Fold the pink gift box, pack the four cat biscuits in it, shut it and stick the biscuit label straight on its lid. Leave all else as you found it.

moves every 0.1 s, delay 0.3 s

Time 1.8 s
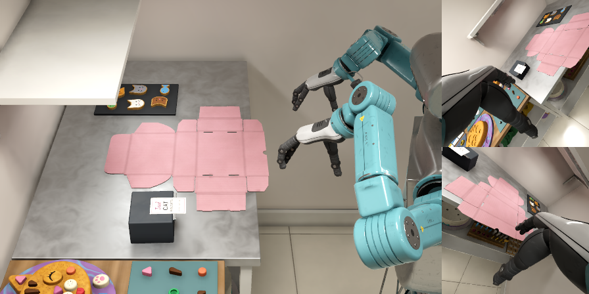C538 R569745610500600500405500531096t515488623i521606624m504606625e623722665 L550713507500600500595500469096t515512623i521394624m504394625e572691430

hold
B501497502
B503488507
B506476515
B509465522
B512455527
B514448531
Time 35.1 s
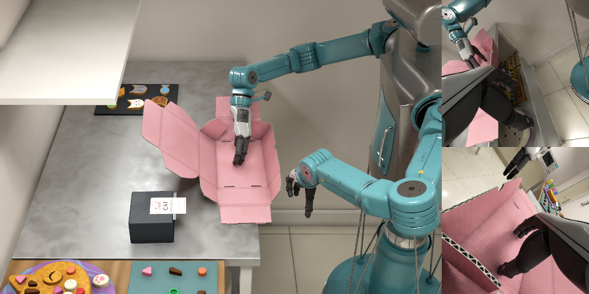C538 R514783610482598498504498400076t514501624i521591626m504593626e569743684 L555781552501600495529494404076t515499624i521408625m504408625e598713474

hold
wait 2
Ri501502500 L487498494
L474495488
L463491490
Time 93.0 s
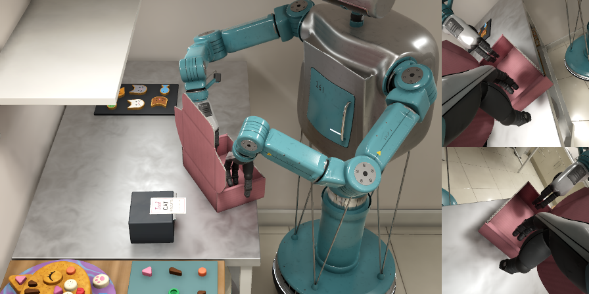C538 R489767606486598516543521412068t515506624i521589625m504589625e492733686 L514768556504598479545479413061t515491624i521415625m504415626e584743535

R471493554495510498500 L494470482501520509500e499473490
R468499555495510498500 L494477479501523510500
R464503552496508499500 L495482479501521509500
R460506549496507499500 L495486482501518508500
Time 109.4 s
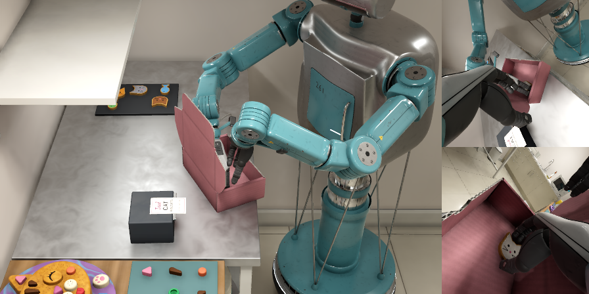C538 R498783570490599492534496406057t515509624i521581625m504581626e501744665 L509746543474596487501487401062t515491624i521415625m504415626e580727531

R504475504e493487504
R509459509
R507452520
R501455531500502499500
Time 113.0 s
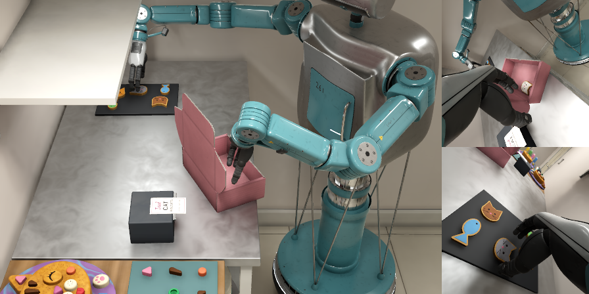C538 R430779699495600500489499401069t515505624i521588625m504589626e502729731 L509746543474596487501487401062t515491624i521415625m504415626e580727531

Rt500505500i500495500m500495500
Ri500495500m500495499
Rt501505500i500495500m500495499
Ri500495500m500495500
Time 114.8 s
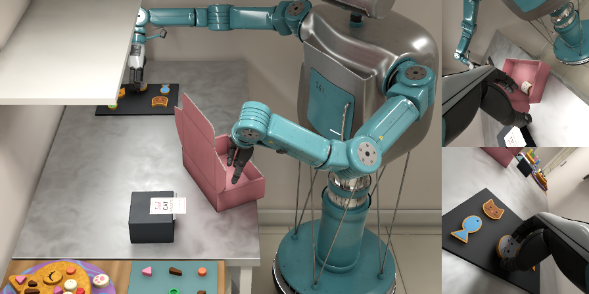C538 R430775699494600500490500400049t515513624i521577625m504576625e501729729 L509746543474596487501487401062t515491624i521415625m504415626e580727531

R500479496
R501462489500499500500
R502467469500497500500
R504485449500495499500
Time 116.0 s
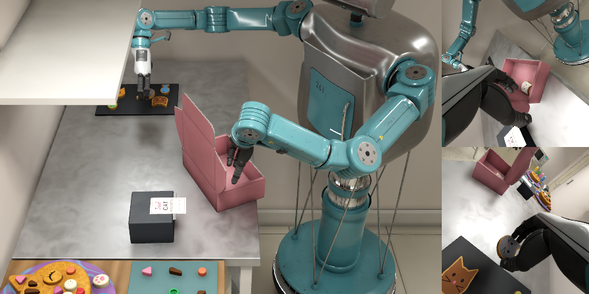C538 R445762657496600499506499400048t515513624i521577625m504576625e498729723 L509746543474596487501487401062t515491624i521415625m504415626e580727531

R547493461499494499500
R547493460500494499500
R545494458500495499500
R543495456499495499500e491503475
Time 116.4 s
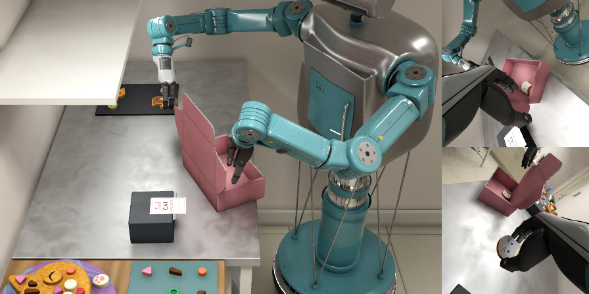C538 R466759640496600498514498401048t515513624i521577625m504576625e498731722 L509746543474596487501487401062t515491624i521415625m504415626e580727531

R539497453499495499500
R536498450499495500500t499512498
R534500448499496500500
R532501447499496500500
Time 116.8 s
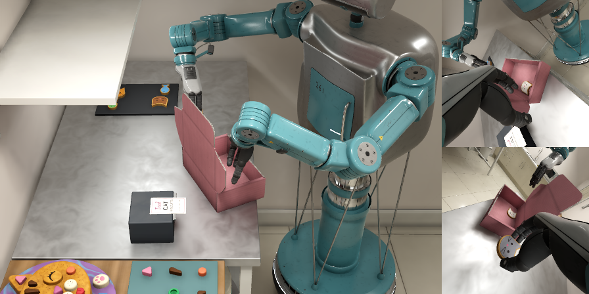C538 R484757621497600497522498402048t515513624i521577625m504576625e494733710 L509746543474596487501487401062t515491624i521415625m504415626e580727531

R531501447500496500500
R531501447500496500500
R531503447499496500500t501512499
R530510450499496500500
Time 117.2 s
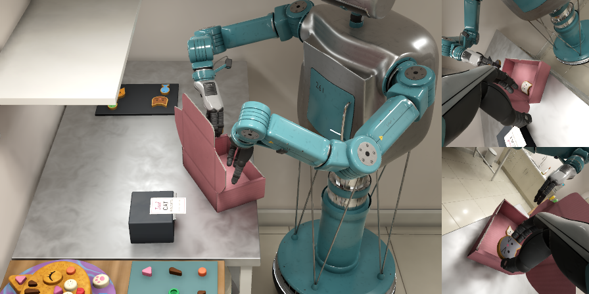C538 R499757599497600497528498404048t514513624i521577625m504576625e492735689 L509746543474596487501487401062t515491624i521415625m504415626e580727531

R521528463499497500500
R512544479
R504548492e509521500
R501543498e507518505
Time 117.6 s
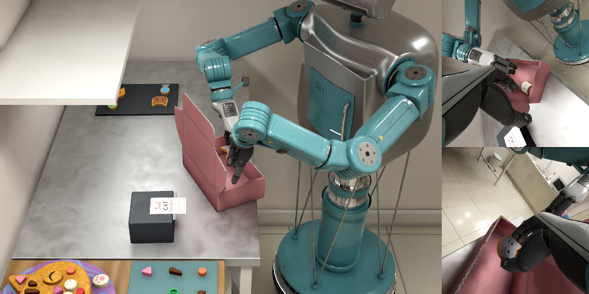C538 R511762578498600497533498406048t514513624i521577625m504576625e496737669 L509746542474596487501487401062t515491624i521415625m504415626e580727531

R499532500
R500521500
R499510500
hold
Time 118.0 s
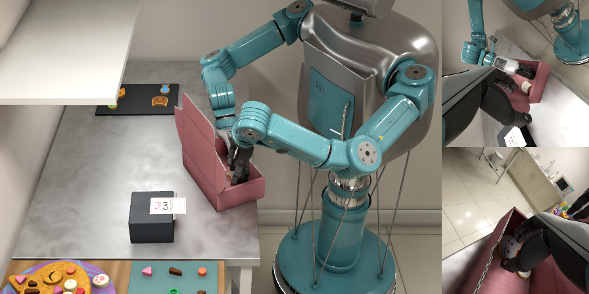C538 R513780576498600496533497406048t514513624i521577625m504576625e499745670 L509746543474596487501487401062t515491624i521415625m504415626e580727531

Rt502512499
hold
Rt501509499i500495499m500497499
Rt500503500i500498500m500499500
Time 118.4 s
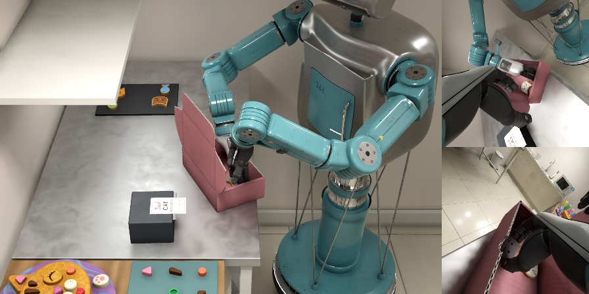C538 R512783576498600496533497406048t514513624i521577625m504576625e500746670 L509746543474596487501487401062t515491624i521415625m504415626e580727531

Rt499500500i500501500m500501500
R500499501t499499500i500501500m500501500
Rt500498500i500502500m500502500
R500498500t500498500i500502500m500503500
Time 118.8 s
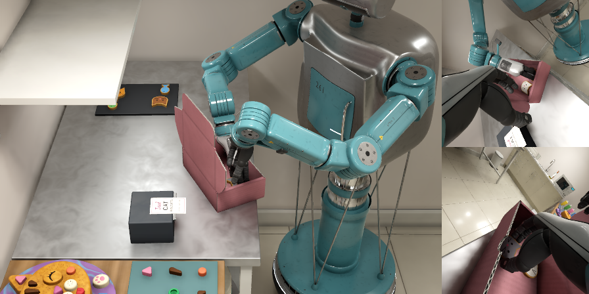C538 R512783576498600496533497406050t515512624i521578625m504577625e500746670 L509746543474596487501487401062t515491624i521415625m504415626e580727531

R500497500t500495500i500506500m500507500
R500495501t500491500i500511500m500511500
R499491502t501493500
R499475502t501497500
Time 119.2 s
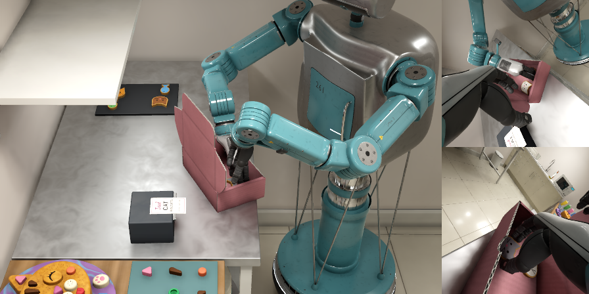C538 R512782576498600496533497406057t514509624i521581625m504581625e500746670 L509746543474596487501487401062t515491624i521415625m504415626e580727531

R498458503
R493452512500503500500
R487455524500507500500
R479471538501512499500
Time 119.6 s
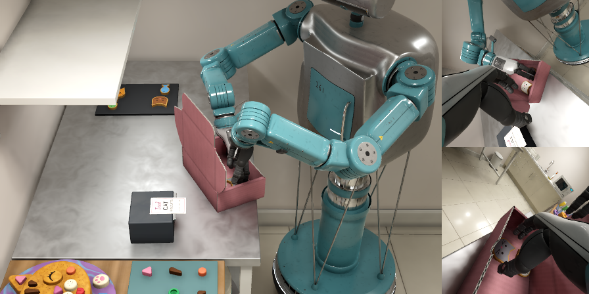C538 R512772577497600496533497406072t515503624i521590625m504590625e498742670 L509746543474596487501487401062t515491624i521415625m504415626e580727531

R473487547501515499500
R470496551501516500500
R470498552501517500500e499495555
R470499552500517500500e503493555
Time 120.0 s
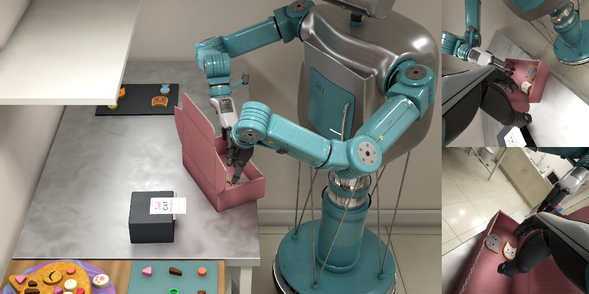C538 R503758592497600497517497402072t515503624i521590625m504590625e493736684 L509746543474596487501487401062t515491624i521415625m504415626e580727531

R470499552500517500500
R469499552501517500500
R468500550501518499500
R464502547501519499500
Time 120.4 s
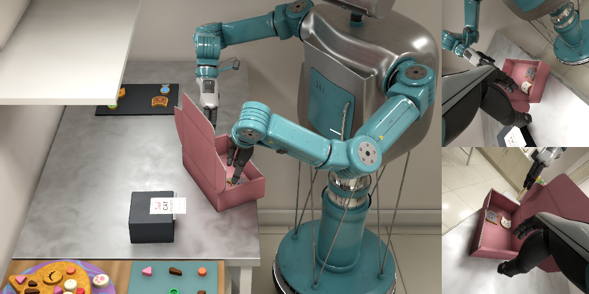C538 R490758614496600497492497400072t515503624i521590625m504590625e494734707 L509746543474596487501487401062t515491624i521415625m504415626e580727531

R459503543501521500500
R454505537501523500500
R450507532501524500500
R448507530501525501500
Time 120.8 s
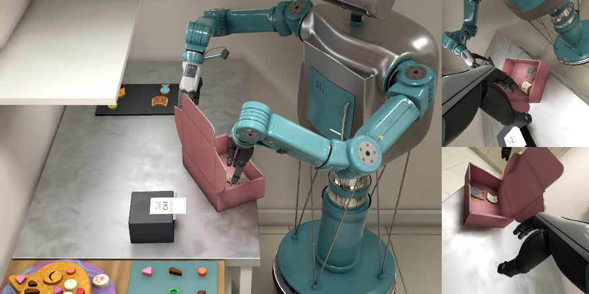C538 R474758635496600499464498407072t515503624i521590625m504590625e499730725 L509746543474596487501487401062t515491624i521415625m504415626e580727531

R449508530501525501500
R450508531501525500500
R451508533501524500500e498497498
R454506538501523501500
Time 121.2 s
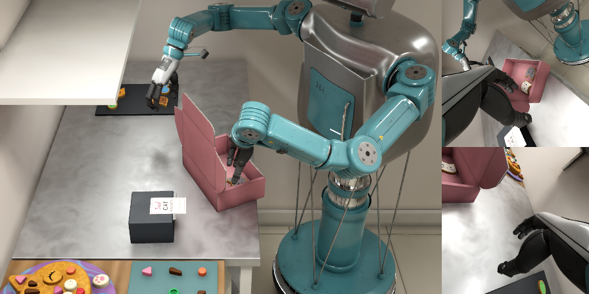C538 R452761648497600501433499426072t515503624i521590625m504590625e501729729 L509746543474596487501487401062t515491624i521415625m504415626e580727531

R458504543501522501500
R463503546501520501500
R466503549501519501500
R468502551501518500500
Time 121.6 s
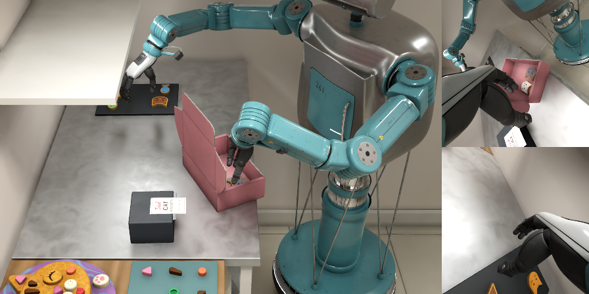C538 R432764665498600503412500453072t515503624i521590625m504590625e501728729 L509746543474596487501487401062t515491624i521415625m504415626e580727531

R470503550501517500500
R474512543501515501500
R480522533500512501500
R489525518
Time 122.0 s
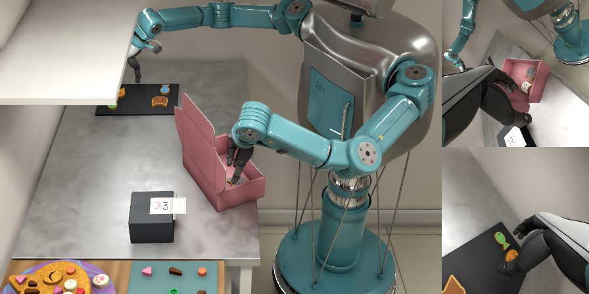C538 R416765688499600505402500482072t515503624i521590625m504590625e501727730 L509746543474596487501487401062t515491624i521415625m504415626e580727531

R496522505501502501500
R500514500
R500505499500500500500
R500500500
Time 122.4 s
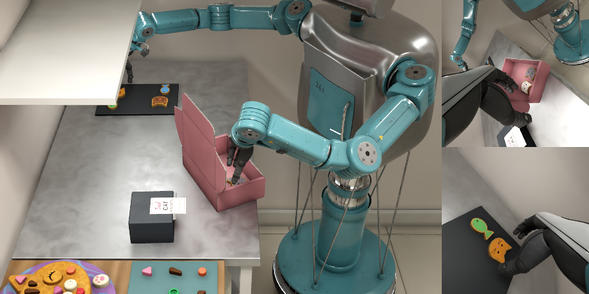C538 R412774695499600505401500490072t515503624i521590625m504590625e501730729 L509746543474596487501487401062t515491624i521415625m504415626e580727531

hold
hold
R500502498500498500500
R499504495500496500500
R499508496
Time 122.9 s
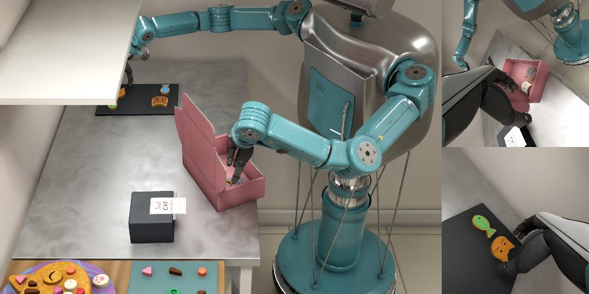C538 R412775695499600505401500490072t515503624i521590625m504590625e501730729 L509746543474596487501487401062t515491624i521415625m504415626e580727531

R500510498500498500500
R500507500
R500502500500500500500
hold
